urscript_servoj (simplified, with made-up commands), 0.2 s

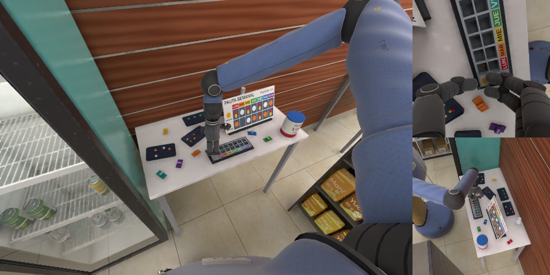R joints 105 34 -123 119 -63 -1 -2, 642 -158 28, 0 0 -100, -99 12 0, 12, tips 0 -18 158, 15 17 160, -15 17 160. Torso joints 645. Base. Camera 134 -23 687, 66 -14 -74, -21 -98 0
servoj([1.8331, 0.5918, -2.1452, 2.0699, -1.0984, -0.0092, -0.0414])
rq_move(234)
set_thumb([0.000, -0.018, 0.158])
set_index([0.015, 0.017, 0.160])
set_middle([-0.015, 0.017, 0.160])
set_torso([0.645])
set_base([0.000, 0.000, 0.0000])

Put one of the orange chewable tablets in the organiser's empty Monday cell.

servoj([1.8097, 0.5251, -2.0984, 2.0336, -1.1195, 0.0065, 0.2094])
set_middle([-0.015, 0.016, 0.160])
set_base([0.000, 0.000, -0.0005])
